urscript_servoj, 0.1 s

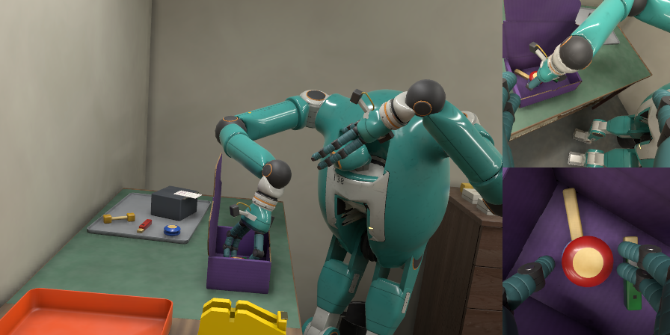R joints 82 34 -77 90 -123 84 2, 533 -76 44, 33 -15 -93, -30 -95 5, 61, tips 0 -39 145, 12 38 146, -12 38 146. L joints 64 51 -13 97 -64 89 -102, 450 107 363, -8 -84 -54, -92 -15 36, 126, tips 0 75 145, 12 -74 147, -12 -74 147. Torso joints 476. Base. Camera 1415 684 548, -74 -63 -22, -66 75 8
servoj([1.4318, 0.5981, -1.3424, 1.5674, -2.1435, 1.4701, 0.0349]) # right
rq_move(133) # right
set_thumb([0.000, -0.039, 0.145]) # right
set_index([0.012, 0.038, 0.146]) # right
set_middle([-0.012, 0.038, 0.146]) # right
servoj([1.1251, 0.8950, -0.2272, 1.6933, -1.1240, 1.5577, -1.7772]) # left
rq_move(0) # left
set_thumb([0.000, 0.075, 0.145]) # left
set_index([0.012, -0.074, 0.147]) # left
set_middle([-0.012, -0.074, 0.147]) # left
set_torso([0.476])
set_base([0.000, 0.000, 0.0000])

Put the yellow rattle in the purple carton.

servoj([1.4492, 0.6092, -1.3301, 1.5840, -2.1249, 1.4900, 0.0339]) # right
rq_move(131) # right
set_thumb([0.000, -0.040, 0.145]) # right
set_middle([-0.012, 0.039, 0.146]) # right
set_base([0.000, 0.000, -0.0001])
